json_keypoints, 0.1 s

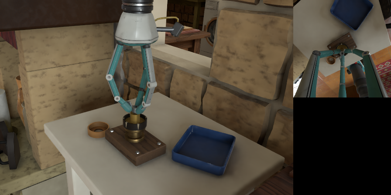R 509 -97 864, 0 0 -100, -91 -42 0, 12, tips 0 -12 199, 10 6 200, -11 8 199. Base. Camera 162 -511 1130, 62 67 -41, 75 -66 4
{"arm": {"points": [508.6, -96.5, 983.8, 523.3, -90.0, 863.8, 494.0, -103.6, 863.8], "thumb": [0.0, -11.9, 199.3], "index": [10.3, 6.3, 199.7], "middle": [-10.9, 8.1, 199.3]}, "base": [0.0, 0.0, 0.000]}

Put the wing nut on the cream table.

{"arm": {"points": [508.4, -96.9, 984.6, 517.2, -91.7, 864.6, 499.6, -102.3, 864.6], "thumb": [0.0, -4.9, 197.0], "index": [2.1, 1.5, 196.7], "middle": [-2.9, 1.0, 196.3]}, "base": [0.1, 0.1, 0.000]}
